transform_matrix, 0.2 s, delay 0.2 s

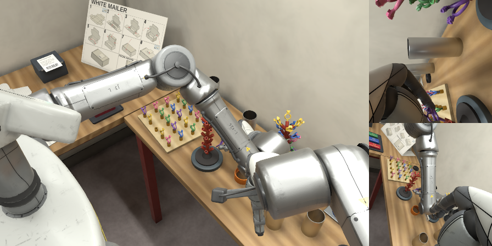R 388 -198 388, 0 0 -100, 71 70 0, 104, tips 9 -10 133, 25 112 135, 7 113 135, -11 113 131. L 631 116 103, -42 65 -63, -83 -55 -1, 9, tips 16 -33 134, 17 -67 135, 7 -48 70, -11 -45 63. Base. Camera 69 -405 960, 43 56 -71, 77 -64 -3
right matrix: -0.700 0.714 0.000 0.388 0.714 0.700 -0.002 -0.198 -0.001 -0.001 -1.000 0.388; gripper: 0.104; thumb: 0.009 -0.010 0.133; index: 0.025 0.112 0.135; middle: 0.007 0.113 0.135; ring: -0.011 0.113 0.131
left matrix: 0.353 -0.835 -0.423 0.631 -0.525 -0.550 0.650 0.116 -0.775 -0.007 -0.632 0.103; gripper: 0.009; thumb: 0.016 -0.033 0.134; index: 0.017 -0.067 0.135; middle: 0.007 -0.048 0.070; ring: -0.011 -0.045 0.063
base: 0.000 0.000 0.000

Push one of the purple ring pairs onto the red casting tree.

right matrix: -0.700 0.714 0.001 0.388 0.714 0.700 -0.003 -0.198 -0.003 -0.002 -1.000 0.389
left matrix: 0.352 -0.835 -0.423 0.631 -0.525 -0.550 0.649 0.118 -0.775 -0.006 -0.632 0.102; gripper: 0.000; thumb: 0.016 -0.040 0.133; index: 0.018 -0.061 0.134; ring: -0.011 -0.044 0.063
